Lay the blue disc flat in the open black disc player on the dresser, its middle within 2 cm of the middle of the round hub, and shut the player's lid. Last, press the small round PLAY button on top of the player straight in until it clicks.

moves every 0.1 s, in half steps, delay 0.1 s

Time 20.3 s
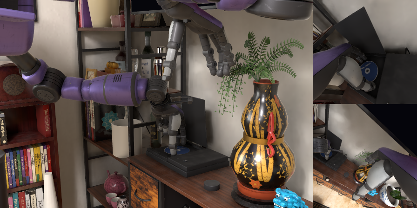C512 R528538542500600500584500554168t526482716i537682718m507683719r478684713l451681680e550483413 L520637648508600500474502403129t527496718i542341719m511341719r483429614l462431603e381561629

Ll501501501
Lr499500501l501501501
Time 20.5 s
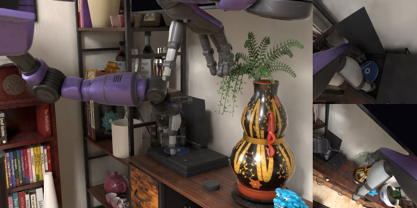C512 R528538542500600500584500554168t526482716i537682718m507683719r478684713l451681680e550483413 L520637648508600500474502403129t527496718i542341719m511341719r483429615l463431604e381561629

hold
hold
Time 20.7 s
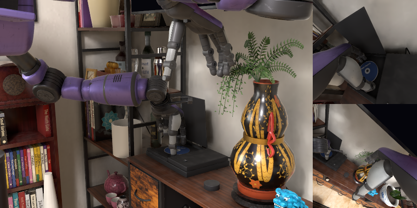C512 R528538542500600500584500554168t526482716i537682718m507683719r478684713l451681680e550483413 L520637648508600500474502403129t527496718i542341719m511341719r482429615l463432604e381561629

L498482495
L497460490503502499500e522482504
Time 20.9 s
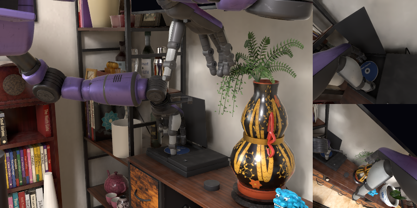C512 R528538542500600500584500554168t526482716i537682718m507683719r478684713l451681680e550483413 L521634647509600500474502403129t527496718i542341719m511341719r482429616l463432605e381561629

L495434483509504499500e519480511
L492418476513508499500e517482513
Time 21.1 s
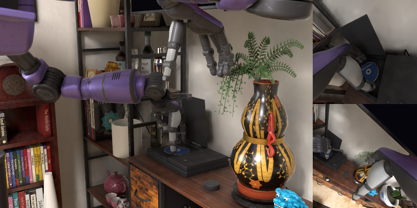C512 R528538542500600500584500554168t526482716i537682718m507683719r478684713l451681680e550483413 L520628646510599503473506404129t527496718i542341719m511341719r482429616l463432605e380560631

L488410468518512496500e510482514
L488408468523516496500e506480517
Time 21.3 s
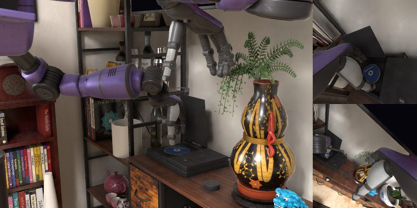C512 R528538542500600500584500554168t526482716i537682718m507683719r478684713l451681680e550483413 L519615642514598512468516407129t527496718i542341719m511341719r482429616l463432605e378559634

L490408469523520496500e507478522
L494406470522522498500e510472525
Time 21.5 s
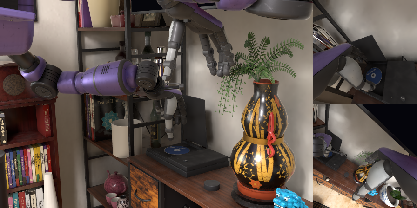C512 R528538542500600500584500554168t526482716i537682718m507683719r478684713l451681680e550483413 L519607640517597519463524410129t527496718i542341719m511341719r482429616l463432605e376557637

L506404479520522497500e515464529
L516406487518524498500e519460530
